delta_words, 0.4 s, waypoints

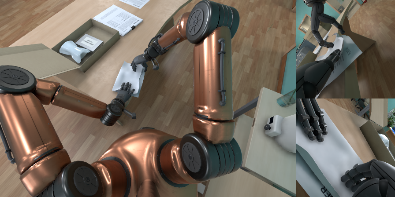R -47 638 499, -1 100 0, -99 -1 15, 43, tips 12 12 104, 17 67 105, 3 67 105, -11 68 102. L -116 681 333, 3 97 24, -13 24 -96, 24, tips 47 -87 62, 22 -120 83, 7 -129 86, -14 -121 82. Camera 1402, 0 90 44, 100 0 0

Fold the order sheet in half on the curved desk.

R left 6 up 8 away 2 open 1t500500500i500501499m500500500r500500500 L left 6 down 4 tipnear 2 close 15t500500500i500498498m496512511r500500500
